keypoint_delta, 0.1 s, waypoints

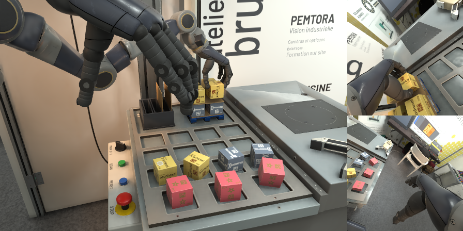R -48 117 287, 0 100 0, 100 0 -4, 96, tips 15 -12 123, 21 106 124, 4 106 125, -13 107 122, -28 104 102. L 139 317 872, 0 100 0, -98 0 -17, 42, tips 15 -17 125, 21 -75 125, 4 -74 126, -12 -74 122, -28 -71 109. Base. Camera 1157, -1 44 90, 100 2 0

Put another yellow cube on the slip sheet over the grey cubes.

R500500500501500501501500501 L501509499513501502487500497t501500500i500500501m500501500r500500499l500501500 B499500500
